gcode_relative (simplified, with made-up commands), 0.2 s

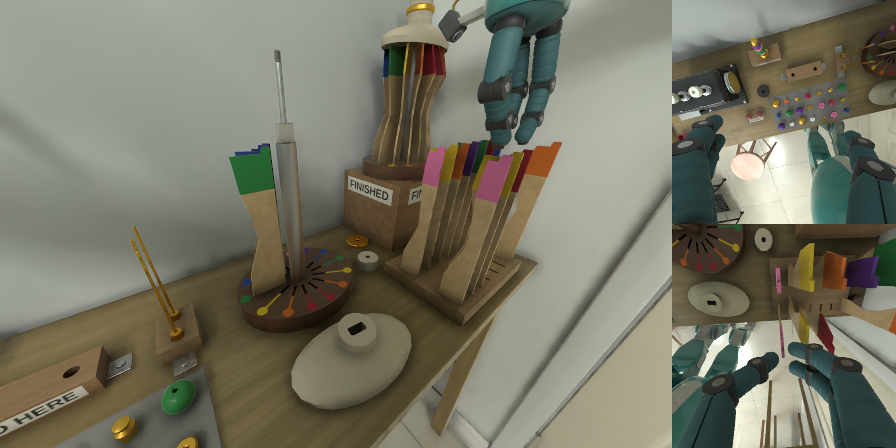R 382 -291 1034, -12 -10 -99, 30 -95 6, 9, tips 0 -14 146, 12 12 146, -12 12 146. L 340 322 1127, 1 0 -100, 0 -100 0, 126, tips 0 75 145, 12 -74 147, -12 -74 147. Base. Head -19 27. Camera 194 -30 1054, 84 -29 -45, -32 -95 0

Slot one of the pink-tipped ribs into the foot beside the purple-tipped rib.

T1 G91 G1 X-0.3 Y0.2 Z-12.7 A0.0 B0.0 C0.0 S9.6
